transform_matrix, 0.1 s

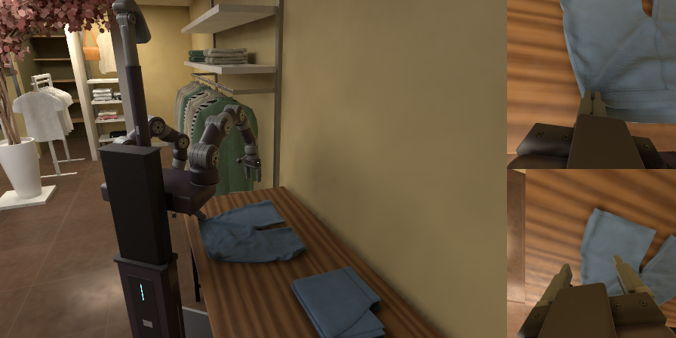R 552 -247 199, 3 -6 -100, -46 -89 4, 79. L 307 -29 38, 33 -58 -74, -87 -50 0, 5. Base. Camera -983 -731 877, 89 28 -36, 30 -95 -1
right matrix: 0.887 -0.460 0.029 0.552 -0.458 -0.887 -0.057 -0.247 0.052 0.037 -0.998 0.199; gripper: 0.079
left matrix: 0.367 -0.868 0.334 0.307 -0.646 -0.496 -0.580 -0.029 0.669 -0.003 -0.743 0.038; gripper: 0.005
base: 0.000 0.000 0.000

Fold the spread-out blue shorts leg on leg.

right matrix: 0.817 -0.571 0.077 0.573 -0.565 -0.820 -0.088 -0.263 0.114 0.029 -0.993 0.170; gripper: 0.076
left matrix: 0.367 -0.868 0.334 0.307 -0.646 -0.496 -0.580 -0.029 0.669 -0.002 -0.743 0.038; gripper: 0.000
